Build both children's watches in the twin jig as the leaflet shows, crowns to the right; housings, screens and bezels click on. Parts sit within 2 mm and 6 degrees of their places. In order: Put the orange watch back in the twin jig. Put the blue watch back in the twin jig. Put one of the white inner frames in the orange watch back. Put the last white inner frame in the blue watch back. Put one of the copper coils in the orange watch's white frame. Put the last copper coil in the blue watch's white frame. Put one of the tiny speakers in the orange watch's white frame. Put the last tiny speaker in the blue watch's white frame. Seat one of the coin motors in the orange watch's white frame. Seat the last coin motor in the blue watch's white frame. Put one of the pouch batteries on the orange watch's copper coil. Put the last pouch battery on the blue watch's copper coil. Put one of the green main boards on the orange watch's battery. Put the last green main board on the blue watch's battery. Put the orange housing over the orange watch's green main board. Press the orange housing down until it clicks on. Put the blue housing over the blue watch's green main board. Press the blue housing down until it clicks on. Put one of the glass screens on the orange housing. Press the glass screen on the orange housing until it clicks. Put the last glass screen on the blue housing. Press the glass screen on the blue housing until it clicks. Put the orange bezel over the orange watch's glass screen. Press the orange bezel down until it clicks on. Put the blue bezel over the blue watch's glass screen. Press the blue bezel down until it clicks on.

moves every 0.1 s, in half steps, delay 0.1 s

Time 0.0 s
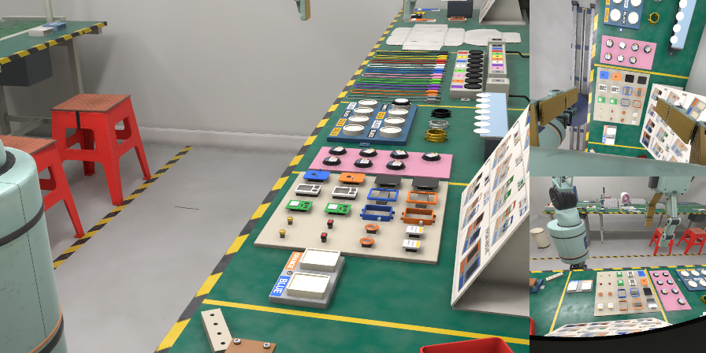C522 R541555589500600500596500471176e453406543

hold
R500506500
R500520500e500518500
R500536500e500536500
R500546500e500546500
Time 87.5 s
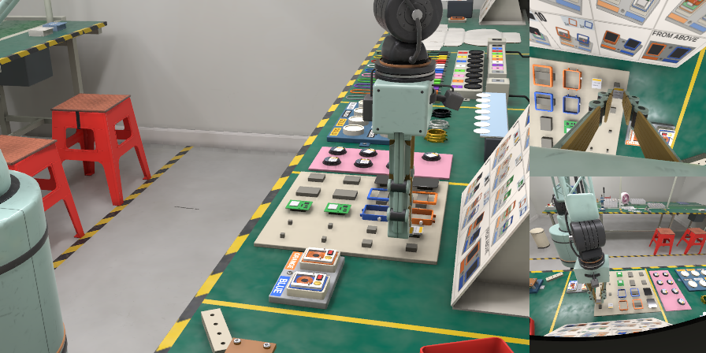C522 R549624518500600500471500404025e489437513

R415498478
R409500477499500502500
R410500476
R418504477
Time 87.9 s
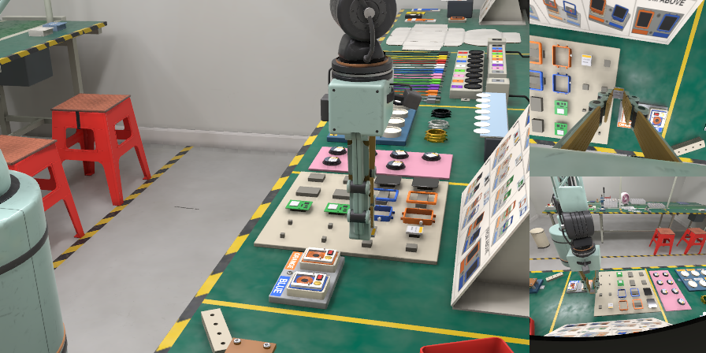C522 R532622513501600501471501404025e482431510

R428510483
R445512489
R462512490
R478510494
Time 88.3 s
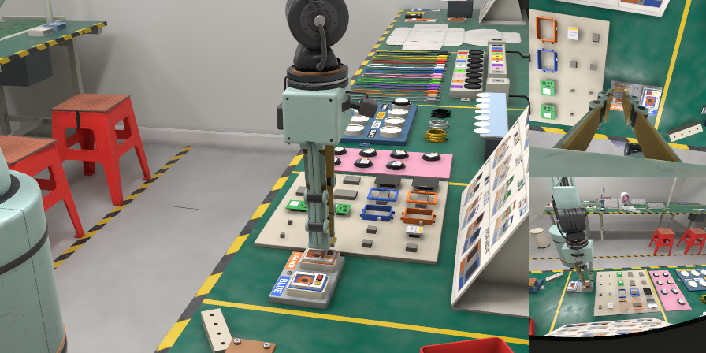C522 R517624509501600500471501404025e478427508

R488508496
hold
R498500499
hold
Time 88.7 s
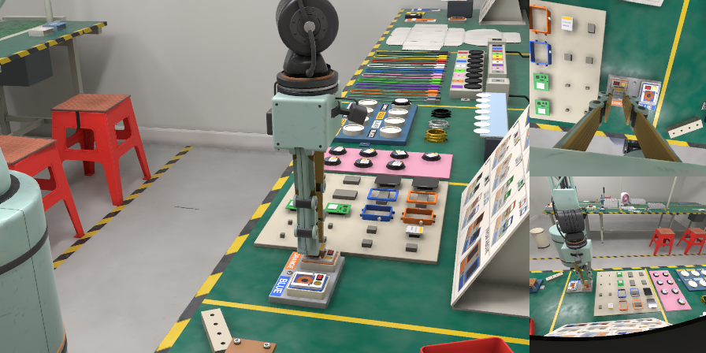C522 R514625509500600500471500404025e479428507

hold
hold
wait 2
R500506500
R500510500
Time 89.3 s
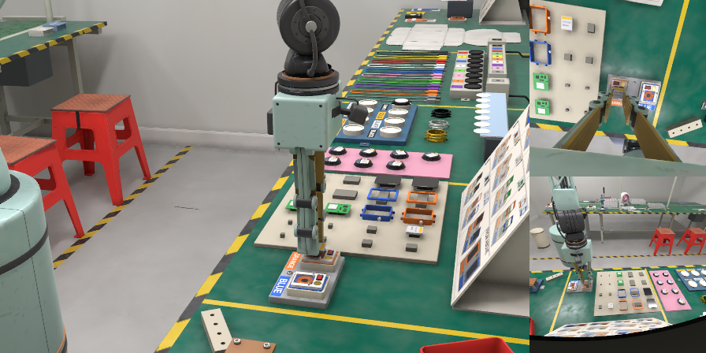C522 R514625509500600500471500404025e479428507

R500510500
R500506500500500500507
hold
hold
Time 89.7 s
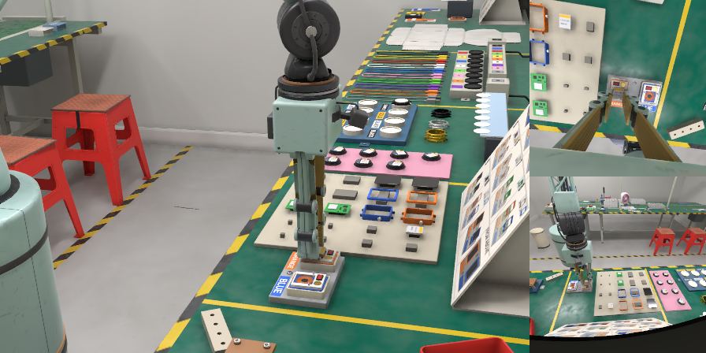C522 R514627509500600500471500404026e480429507

hold
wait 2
R500492500
R502482501
R511478505
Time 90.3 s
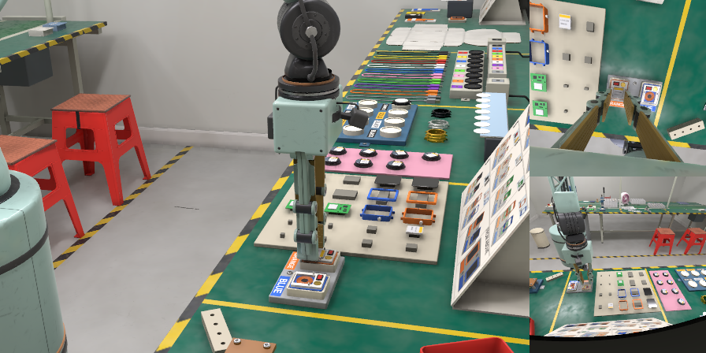C522 R514627509500600500471500404032e480429507

R525480512
R546486525
R566488534
R583496545
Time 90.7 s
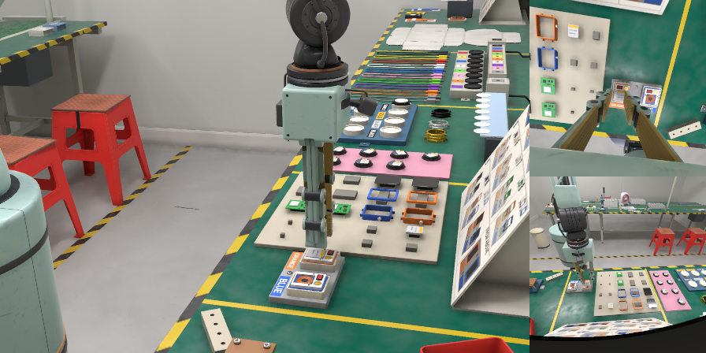C522 R519622511500600500471500404032e478427509

R594500549
R601504552
R600508551
R590514549
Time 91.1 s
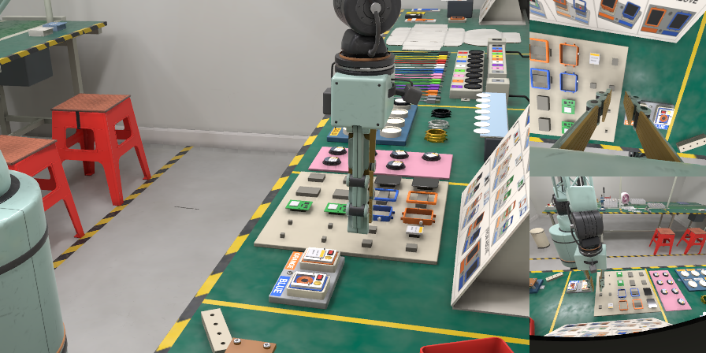C522 R538622521498600499471499404032e484433515

R579520543
R560522532
R543520521
R525514512
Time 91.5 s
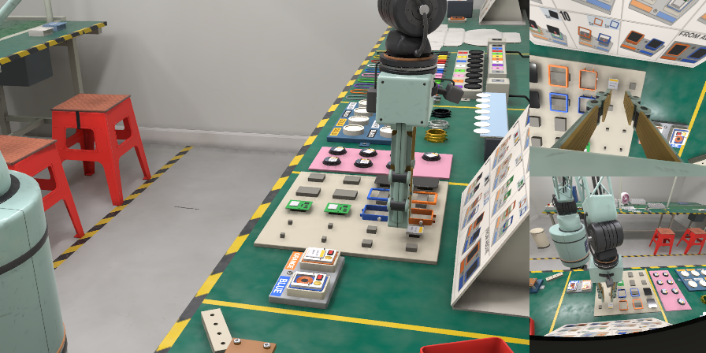C522 R554625530498600499471499404032e493442521

R513508506
R505504503
hold
hold
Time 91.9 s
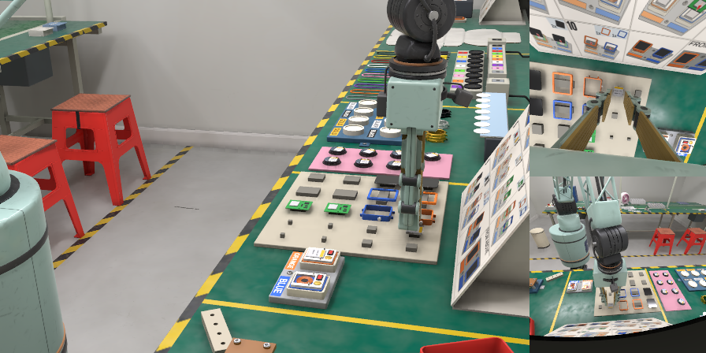C522 R558627532499600500471500404032e495444522

hold
hold
R500508500
R498516499
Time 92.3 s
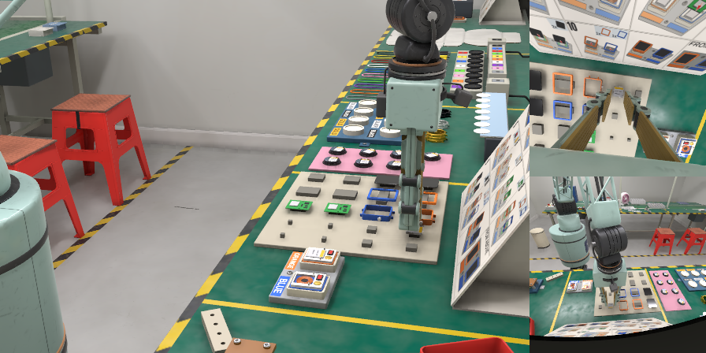C522 R558627532500600500471500404033e495444522

R498518499
R500512500
R500506500
R500506500
